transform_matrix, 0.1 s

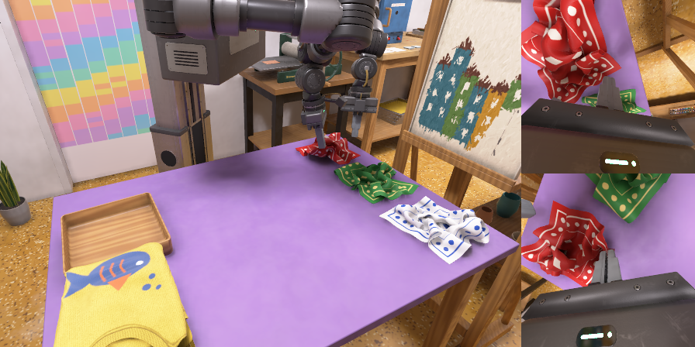R 375 30 875, 26 3 -97, 10 -100 -1, 2. L 464 146 876, 4 -26 -96, 99 15 0, 0. Base. Camera 520 -915 1335, -30 80 -52, 94 35 0
right matrix: 0.962 0.095 0.256 0.375 0.091 -0.995 0.030 0.030 0.257 -0.005 -0.966 0.875; gripper: 0.002
left matrix: -0.147 0.988 0.037 0.464 0.953 0.152 -0.263 0.146 -0.266 -0.004 -0.964 0.876; gripper: 0.000
base: 0.000 0.000 0.000

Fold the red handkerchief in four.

right matrix: 0.957 0.149 0.250 0.371 0.144 -0.989 0.035 0.025 0.252 0.002 -0.968 0.913; gripper: 0.006
left matrix: -0.155 0.987 0.032 0.462 0.952 0.158 -0.261 0.147 -0.263 -0.010 -0.965 0.913
